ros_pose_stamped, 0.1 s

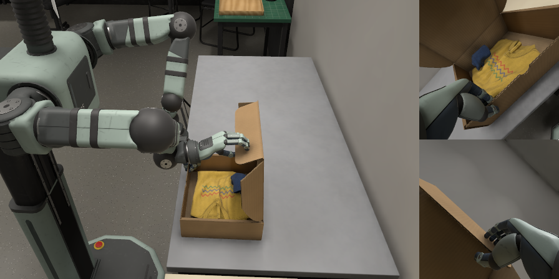R 548 -46 1074, 85 17 -49, 50 -1 87, 34, tips 12 18 104, 17 61 105, 3 67 104, -11 65 101. L 386 107 846, -18 -11 -98, -98 -2 18, 0, tips 12 -33 104, 16 -43 106, 3 -44 106, -11 -44 102. Base. Camera 504 -791 1702, -4 78 -63, 100 5 0
right_pose: {position: {x: 0.5481, y: -0.0457, z: 1.0737}, orientation: {x: 0.582, y: 0.638, z: 0.407, w: 0.299}}
right_gripper: {position: 0.0339}
right_thumb: {thumb_x: 0.0125, thumb_y: 0.0175, thumb_z: 0.1042}
right_index: {index_x: 0.0174, index_y: 0.0615, index_z: 0.1050}
right_middle: {middle_x: 0.0025, middle_y: 0.0665, middle_z: 0.1039}
right_ring: {ring_x: -0.0105, ring_y: 0.0649, ring_z: 0.1010}
left_pose: {position: {x: 0.3856, y: 0.1071, z: 0.8456}, orientation: {x: 0.715, y: -0.691, z: -0.028, w: 0.102}}
left_gripper: {position: 0.0000}
left_thumb: {thumb_x: 0.0116, thumb_y: -0.0327, thumb_z: 0.1044}
left_index: {index_x: 0.0164, index_y: -0.0431, index_z: 0.1056}
left_middle: {middle_x: 0.0029, middle_y: -0.0444, middle_z: 0.1056}
left_ring: {ring_x: -0.0113, ring_y: -0.0441, ring_z: 0.1022}
base: {forward: 0.0000, left: 0.0000, turn_left: 0.000}

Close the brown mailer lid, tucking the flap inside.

right_pose: {position: {x: 0.5482, y: -0.0468, z: 1.0659}, orientation: {x: 0.592, y: 0.642, z: 0.395, w: 0.285}}
right_gripper: {position: 0.0398}
right_thumb: {thumb_x: 0.0125, thumb_y: 0.0122, thumb_z: 0.1042}
right_index: {index_x: 0.0174, index_y: 0.0668, index_z: 0.1050}
right_middle: {middle_x: 0.0025, middle_y: 0.0658, middle_z: 0.1035}
right_ring: {ring_x: -0.0095, ring_y: 0.0697, ring_z: 0.1011}
left_pose: {position: {x: 0.3855, y: 0.1077, z: 0.8449}, orientation: {x: 0.716, y: -0.690, z: -0.029, w: 0.102}}
left_gripper: {position: 0.0005}
left_thumb: {thumb_x: 0.0129, thumb_y: -0.0527, thumb_z: 0.0961}
left_index: {index_x: 0.0165, index_y: -0.0324, index_z: 0.1013}
left_middle: {middle_x: 0.0034, middle_y: -0.0408, middle_z: 0.1040}
left_ring: {ring_x: -0.0096, ring_y: -0.0388, ring_z: 0.1002}
base: {forward: 0.0000, left: 0.0001, turn_left: 0.000}
